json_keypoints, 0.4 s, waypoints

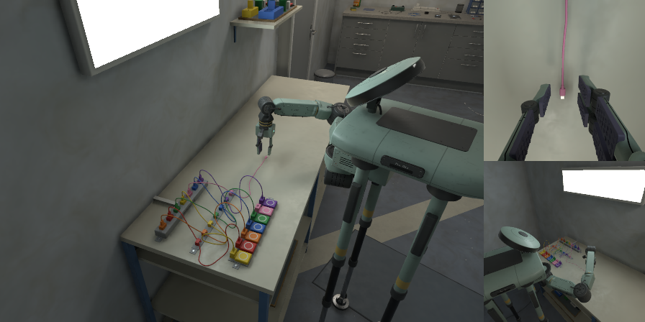R 639 -58 917, 0 0 -100, 96 29 0, 39. Base. Camera -147 1064 1810, 52 -63 -57, -77 -64 -1
{"arm": {"points": [638.3, -58.1, 1037.0, 610.7, -66.5, 916.9, 666.9, -49.6, 917.1]}, "base": [0.0, 0.0, 0.000]}

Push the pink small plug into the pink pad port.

{"arm": {"points": [638.6, -67.2, 1022.2, 611.1, -77.9, 902.2, 665.9, -56.8, 902.2]}}
